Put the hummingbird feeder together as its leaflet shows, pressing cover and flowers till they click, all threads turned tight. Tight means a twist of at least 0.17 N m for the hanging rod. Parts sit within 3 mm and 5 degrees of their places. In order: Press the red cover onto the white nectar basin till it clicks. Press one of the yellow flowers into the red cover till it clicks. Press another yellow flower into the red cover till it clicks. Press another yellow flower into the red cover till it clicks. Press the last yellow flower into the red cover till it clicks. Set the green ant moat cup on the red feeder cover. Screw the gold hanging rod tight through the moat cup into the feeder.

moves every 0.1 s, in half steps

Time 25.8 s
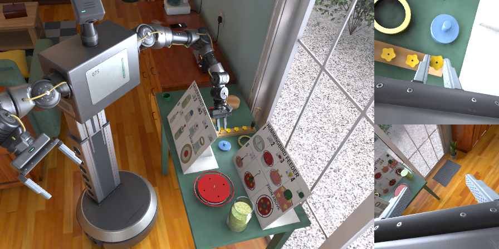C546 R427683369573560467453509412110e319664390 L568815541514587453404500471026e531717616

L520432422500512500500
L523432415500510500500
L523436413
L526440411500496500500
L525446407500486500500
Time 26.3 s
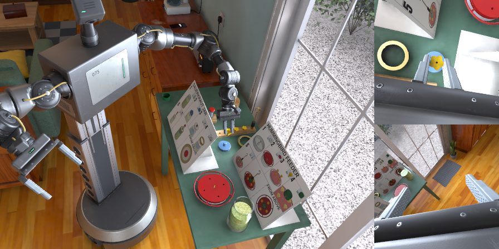C546 R427683369573560467453509412110e319664390 L574798520512587452403500476026e539716604

L527450404500478500500
L528454402500472500500e532498420
L530458400500466500500
L528462400500462500500
L522466399500460498500
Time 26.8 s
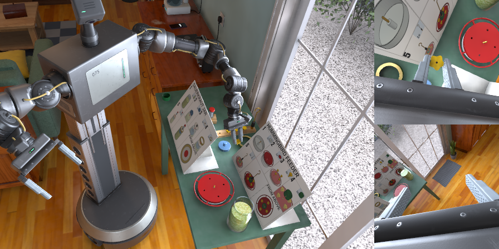C546 R427683369573560467453509412110e319664390 L581786494523587457413499452026e547716582

L517472398500458498500
L507478396502454500500
L496488396502454500500
L478502398502454500500
L461516404502456500500
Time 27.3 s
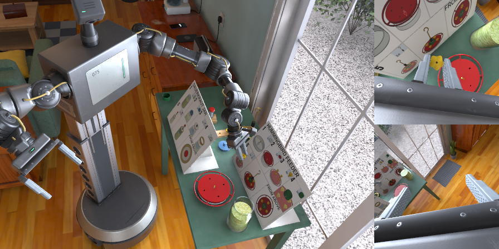C546 R427683369573560467453509412110e319664390 L582782468538587470438499421026e547717550

L449530415502462500500
L443544422500468502500
L441558435500478500500
L440568441500488500500
L442578449
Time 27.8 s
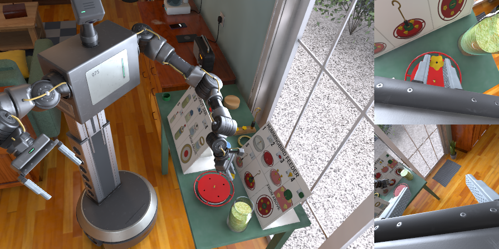C546 R427684369573560467453509412110e319664390 L567794448544588481460500408026e536724523

L445578454
L454572465498504498500
L466558476
L481544488
L491532496500502500500
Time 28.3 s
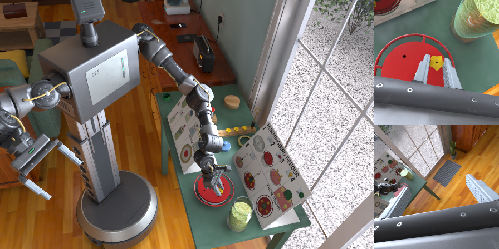C546 R427684369573560468453509412110e319664390 L557811439544588480459500409026e527732515

hold
L500506502
hold
hold
L500504500
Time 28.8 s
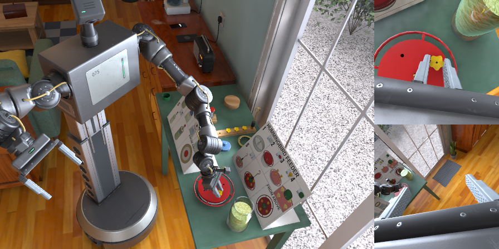C546 R427683369573560468453509412110e319664390 L557813439544588480458500409026e527733515

L500508500
L500512502
L500512502
L498512500
L498508500
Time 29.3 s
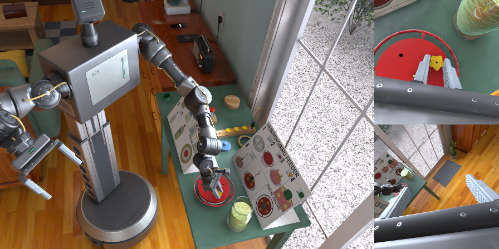C546 R427683369573560468453509412110e319664390 L557816439544588480458500409026e526734515

L500506500
hold
hold
L500510500
L500518500
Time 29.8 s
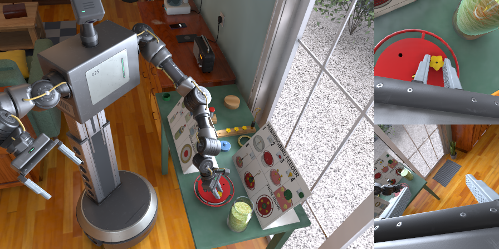C546 R427683369573560468453509412110e319664390 L557817439544587480459500409026e525734514

L500522502
L500524502
hold
hold
L500508500
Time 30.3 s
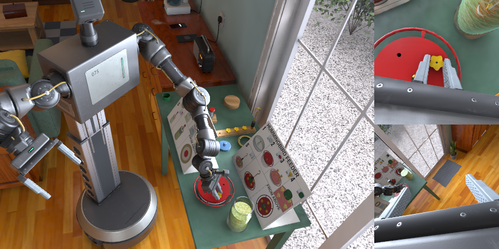C546 R426683369573560467453509412110e319664390 L557818439545587479458500409026e524735514

L500500502
L500496502
L500490500
L500490500
hold
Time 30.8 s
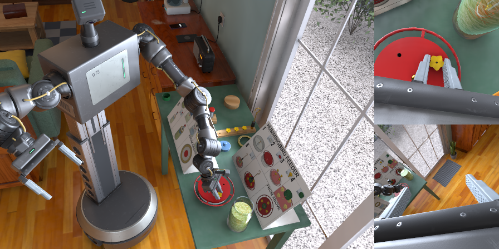C546 R427684369573560468453509412110e319664390 L557817439544588480458500409026e525734514

hold
hold
L500504500
L500506500500500500512
hold
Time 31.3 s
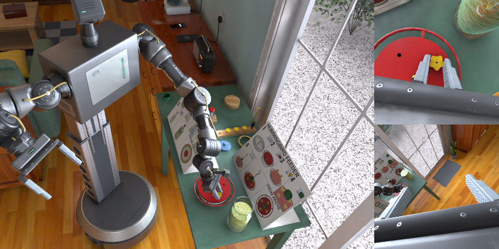C546 R427684369573560468453509412110e319664390 L557818439544588480458500409026e525735514

hold
L498500502
hold
hold
hold
hold
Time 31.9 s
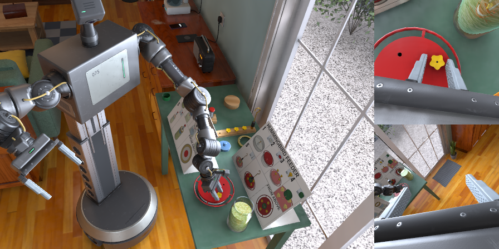C546 R427683369573560468453509412110e319664390 L557818439544588480458500409038e525735514

L497482503
L495460505500502500500
L511436512500510498500
L533420520497518497500
L557408527496526493500
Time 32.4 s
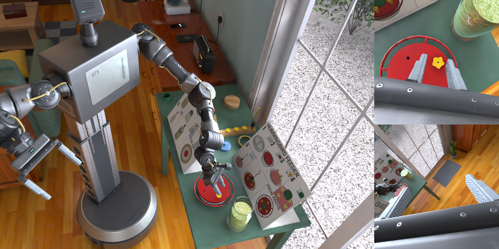C546 R427684369573560468454509412110e319664390 L559806442544587476452500412038e532730521

L571408536494534493500
L580418550494538493500
L584432566495540495500
L579452581495540495500
L571470593495542497500
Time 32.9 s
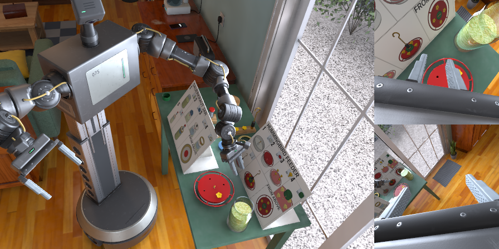C546 R427683369573560468454509412110e319664390 L579787456538583458426500432038e547717546

L551490608495542497500
L531504616495542497500
L510520625496540499500
L497526623496538499500
L489532623496534499500
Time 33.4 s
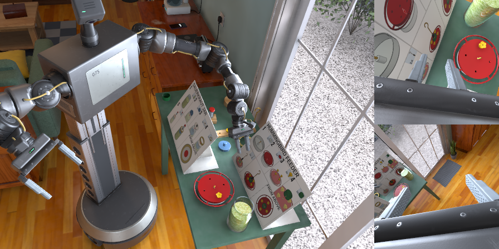C546 R427683369573560468454509412110e319664390 L586788486522580444407500463038e548714580

L485536622496528499500
L483542620496520501500
L483544620494512499500
L485546620494504499500
L486546617492500500500
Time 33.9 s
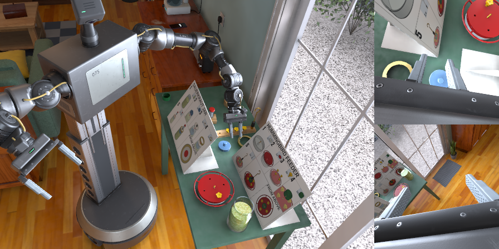C546 R427683369573560468454509412110e319664390 L581799518514577438402500478038e539714605

L486548617492494500500
L487548613491490498500
L491544600493488497500
L492536586493488497500
L494524559496490499500
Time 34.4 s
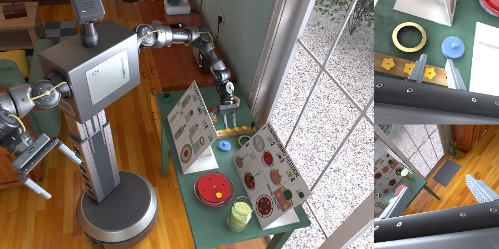C546 R427683369573560468454509412110e319664390 L578810545520573434404500471038e530714619

L497516535498494498500
L499508515
L499504504
hold
L500500500
L500502500
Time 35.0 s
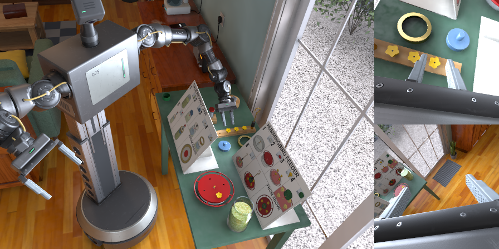C546 R427683369573560468453509412110e319664390 L578813550522572434405500468038e528714621

L503512493
L503526487
L505538485
L504540489
L501534494
